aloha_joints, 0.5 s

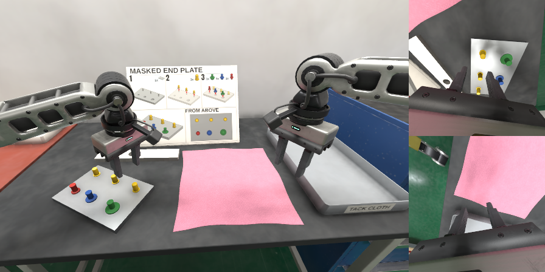R joints 108 24 -103 84 -72 87 -82, 486 -95 937, -1 0 -100, 65 76 0, 44. L joints 84 61 -76 111 -98 104 -61, 422 302 903, 6 16 -98, -95 32 0, 44. Torso joints 320. Base. Camera 127 22 1215, 82 21 -53, 24 -97 0
[1.468, 1.063, -1.325, 1.941, -1.717, 1.821, -1.061, 0.40, 1.893, 0.427, -1.802, 1.474, -1.265, 1.512, -1.433, 0.40, 0.320, 0.000, 0.000, 0.000]

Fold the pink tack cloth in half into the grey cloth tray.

[1.460, 0.796, -1.301, 1.745, -1.662, 1.829, -0.602, 0.40, 1.822, 0.333, -1.841, 1.241, -1.282, 1.475, -1.232, 0.40, 0.320, 0.000, 0.000, 0.000]
